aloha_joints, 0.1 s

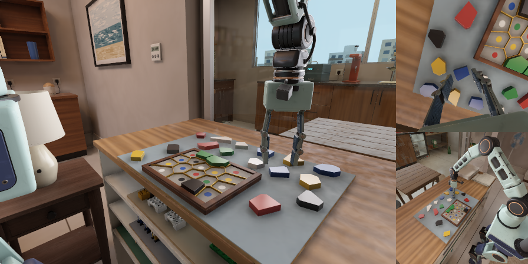R joints 19 51 11 90 -14 40 -39, 572 -101 64, 1 0 -100, -62 79 0, 56. Torso joints 416. Base. Camera 105 -328 271, 62 73 -29, 76 -66 -2
[0.324, 0.899, 0.200, 1.564, -0.239, 0.697, -0.680, 0.41, 0.416, 0.000, 0.000, 0.000]

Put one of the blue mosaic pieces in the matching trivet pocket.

[0.325, 0.909, 0.198, 1.561, -0.241, 0.689, -0.682, 0.41, 0.416, 0.000, 0.000, 0.000]
